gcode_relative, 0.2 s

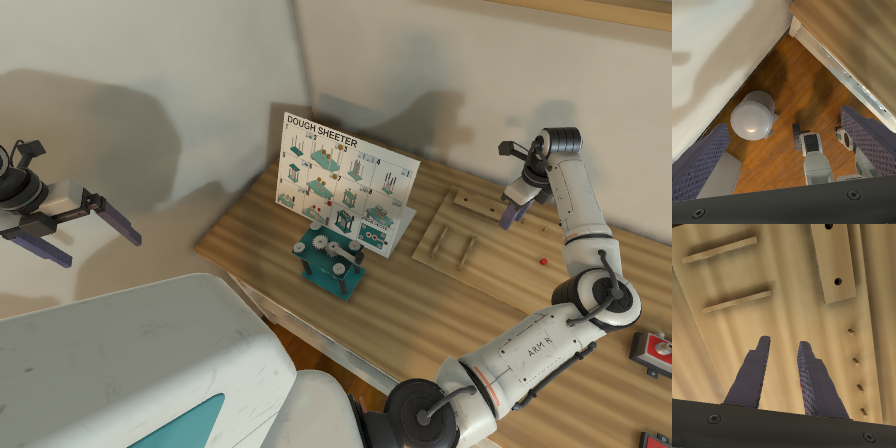R 383 -671 140, 0 0 -100, 29 -96 0, 32. L 509 222 348, 0 0 -100, 0 -100 0, 128. Base. Camera 44 -180 890, 54 -8 -84, -30 -95 -10

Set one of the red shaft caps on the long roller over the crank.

T1 G91 G1 X-27.8 Y-33.0 Z-17.9 A0.1 B0.1 C-2.5 S32.2
